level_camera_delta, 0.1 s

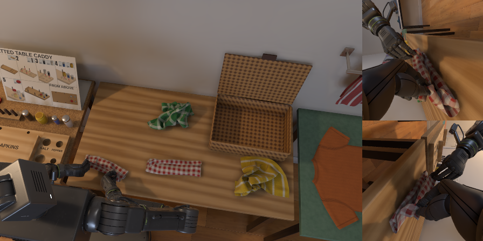R -304 1364 397, 26 65 72, -94 -1 35, 0, tips 11 35 105, 19 43 106, 2 40 106, -10 38 102, -23 40 92. L -440 1361 453, 30 65 70, -93 2 38, 0, tips 12 -35 106, 19 -42 105, 5 -42 107, -11 -38 102, -23 -40 92. Base. Camera 1420, 1 89 45, 100 -1 0

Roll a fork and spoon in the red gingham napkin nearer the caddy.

R498517492510500496500t506530484i497481490m503490494r500501500l499500500 L497517493510500497500t504466482i496518491m499512494r500500500l499500500 B500500500
